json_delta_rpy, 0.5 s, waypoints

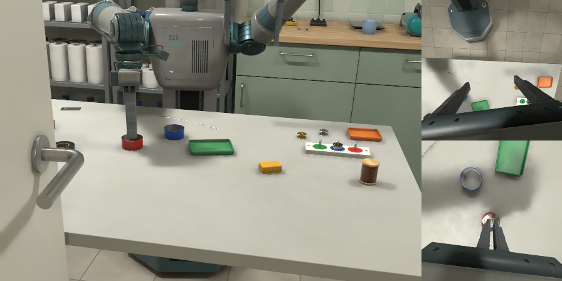R 830 -123 40, 9 2 -100, 99 10 9, 8. L 596 191 237, 0 0 -100, 0 100 0, 128. Camera 2024 51 491, -93 2 -37, 1 100 2

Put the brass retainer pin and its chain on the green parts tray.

{"right": {"position": {"x": 2.6, "y": 0.2, "z": -27.6}, "rotation": {"roll": -0.3, "pitch": 0.8, "yaw": -0.1}, "grip": 0.07}, "left": {"position": {"x": -0.3, "y": -0.6, "z": 0.1}, "rotation": {"roll": 0.0, "pitch": -0.1, "yaw": 0.0}}}
